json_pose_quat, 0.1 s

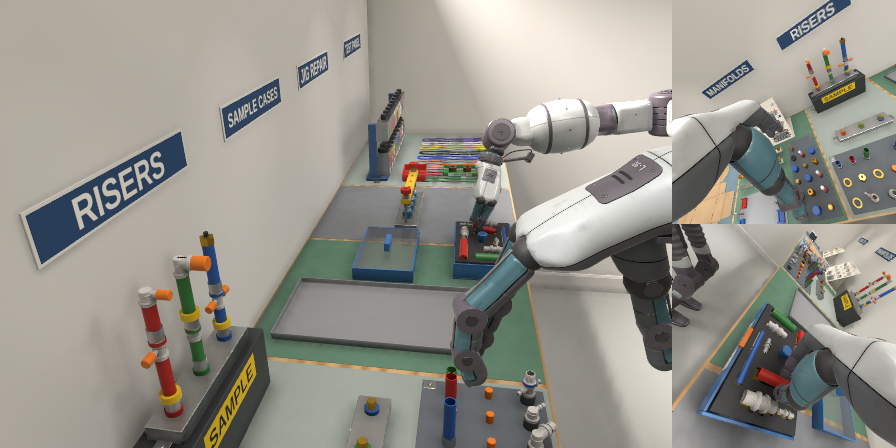R 456 -614 74, 19 -14 -97, 29 95 -7, 4, tips 22 40 153, 24 75 155, 9 54 84. L 584 418 445, 0 0 -100, -100 0 0, 119, tips 22 14 152, 30 -130 154, 6 -130 154. Base. Camera 722 761 714, 9 -91 -41, -100 -7 -6
{"right": {"position": [0.456, -0.614, 0.074], "rotation": [0.106, 0.143, 0.983, -0.053], "gripper": 0.004, "thumb": [0.022, 0.040, 0.153], "index": [0.024, 0.075, 0.155], "middle": [0.009, 0.054, 0.084]}, "left": {"position": [0.584, 0.418, 0.445], "rotation": [0.000, 0.707, -0.707, 0.002], "gripper": 0.119, "thumb": [0.022, 0.014, 0.152], "index": [0.030, -0.130, 0.154], "middle": [0.006, -0.130, 0.154]}, "base": [0.000, 0.000, 0.000]}

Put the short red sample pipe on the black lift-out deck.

{"right": {"position": [0.453, -0.613, 0.074], "gripper": 0.000, "thumb": [0.023, 0.045, 0.152], "index": [0.024, 0.070, 0.154]}}
